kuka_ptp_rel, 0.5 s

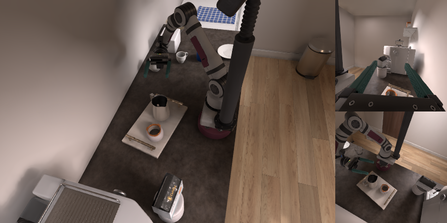R joints 35 40 108 -22 163 -49, 272 15 304, -19 98 11, 98 19 0, 80. Camera -11 640 928, 23 -57 -79, -96 -28 -7

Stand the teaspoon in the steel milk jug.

END
